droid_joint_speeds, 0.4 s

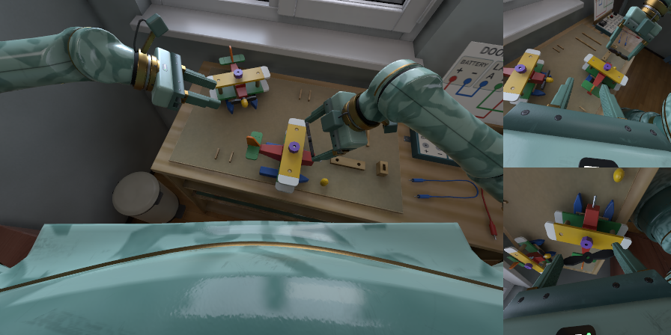R joints 36 49 -44 129 93 -100 -8, 376 -156 991, 17 37 -91, -97 -12 -23, 91. L joints 87 56 -99 115 -77 33 -46, 443 87 1074, 17 -80 -58, -98 -22 0, 49. Torso joints 405. Base. Camera 105 0 1419, 41 0 -91, 0 -100 0

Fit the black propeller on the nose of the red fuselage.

[-0.93, 0.42, 0.58, -0.51, 0.31, 1.14, -0.97, 0.27, -0.30, -0.91, 0.19, -0.78, 0.34, 0.74, -1.27, 0.55, 0.000, 0.000, 0.000, 0.002]
